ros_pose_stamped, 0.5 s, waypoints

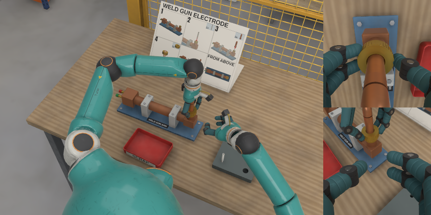R 462 21 211, 35 74 -58, 91 -42 0, 24, tips 0 -21 146, 12 20 147, -12 20 147. L 504 154 136, 0 0 -100, -99 -16 1, 35, tips 0 26 145, 12 -26 146, -12 -26 146. Base. Camera -257 -397 1356, 45 42 -79, 65 -76 -3
right_pose: {position: {x: 0.4616, y: 0.0209, z: 0.2111}, orientation: {x: -0.750, y: -0.476, z: -0.387, w: 0.248}}
right_gripper: {position: 0.0240}
right_thumb: {thumb_x: 0.0000, thumb_y: -0.0210, thumb_z: 0.1455}
right_index: {index_x: 0.0115, index_y: 0.0201, index_z: 0.1466}
right_middle: {middle_x: -0.0115, middle_y: 0.0201, middle_z: 0.1466}
left_pose: {position: {x: 0.5040, y: 0.1540, z: 0.1364}, orientation: {x: 0.762, y: -0.648, z: -0.001, w: 0.002}}
left_gripper: {position: 0.0350}
left_thumb: {thumb_x: 0.0000, thumb_y: 0.0260, thumb_z: 0.1446}
left_index: {index_x: 0.0115, index_y: -0.0256, index_z: 0.1456}
left_middle: {middle_x: -0.0115, middle_y: -0.0264, middle_z: 0.1461}
base: {forward: 0.0000, left: 0.0000, turn_left: 0.000}

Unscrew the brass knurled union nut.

right_pose: {position: {x: 0.4615, y: 0.0212, z: 0.2112}, orientation: {x: -0.750, y: -0.476, z: -0.387, w: 0.248}}
right_gripper: {position: 0.0237}
right_thumb: {thumb_x: 0.0000, thumb_y: -0.0209, thumb_z: 0.1453}
right_index: {index_x: 0.0115, index_y: 0.0204, index_z: 0.1470}
right_middle: {middle_x: -0.0115, middle_y: 0.0204, middle_z: 0.1470}
left_pose: {position: {x: 0.5047, y: 0.1534, z: 0.1375}, orientation: {x: 0.988, y: -0.157, z: -0.005, w: 0.003}}
left_gripper: {position: 0.0200}
left_thumb: {thumb_x: 0.0000, thumb_y: -0.0010, thumb_z: 0.1336}
left_index: {index_x: 0.0115, index_y: -0.0036, index_z: 0.1386}
left_middle: {middle_x: -0.0115, middle_y: -0.0044, middle_z: 0.1391}
